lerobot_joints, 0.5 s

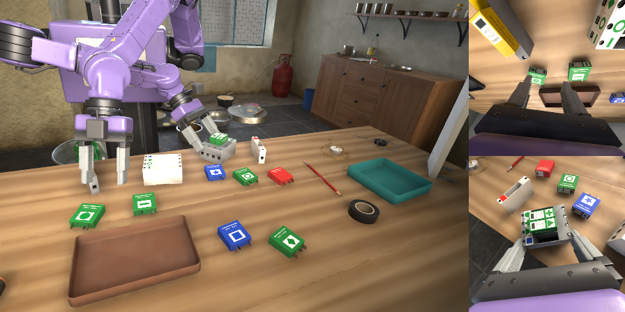R joints 100 -12 77 95 39 64 56, 382 268 40, 43 52 -74, 77 -64 0, 89. L joints 139 -6 28 88 -25 -38 47, 598 24 70, 40 -8 -91, 21 98 1, 58. Torso joints 624. Camera 1096 146 382, -85 25 -47, 24 97 7
{"right_j1.pos": 99.8, "right_j2.pos": -11.6, "right_j3.pos": 76.9, "right_j4.pos": 95.2, "right_j5.pos": 39.0, "right_j6.pos": 64.0, "right_j7.pos": 56.3, "right_grip.pos": 95, "left_j1.pos": 138.7, "left_j2.pos": -6.4, "left_j3.pos": 27.8, "left_j4.pos": 88.1, "left_j5.pos": -25.2, "left_j6.pos": -38.0, "left_j7.pos": 46.6, "left_grip.pos": 62, "t1.pos": 623.9}

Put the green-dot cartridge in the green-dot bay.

{"right_j1.pos": 99.8, "right_j2.pos": -11.6, "right_j3.pos": 76.9, "right_j4.pos": 95.2, "right_j5.pos": 39.1, "right_j6.pos": 64.0, "right_j7.pos": 56.2, "right_grip.pos": 83, "left_j1.pos": 138.0, "left_j2.pos": -10.3, "left_j3.pos": 26.6, "left_j4.pos": 87.8, "left_j5.pos": -30.0, "left_j6.pos": -28.0, "left_j7.pos": 45.8, "left_grip.pos": 62, "t1.pos": 624.0}
